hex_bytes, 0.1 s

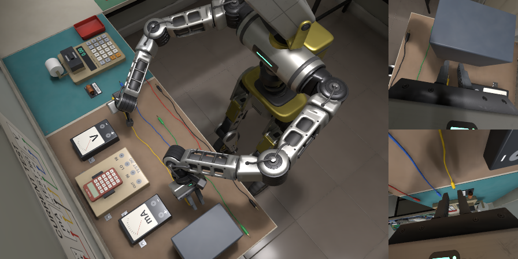R -312 1112 713, -38 77 52, -81 0 -59, 21. L 24 1040 261, 34 82 -46, -81 0 -59, 21. Base. Camera 1182, 1 89 46, 100 -1 0

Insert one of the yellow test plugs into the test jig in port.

7D47F68B3800800800CF6800800800800800800CF7800800800
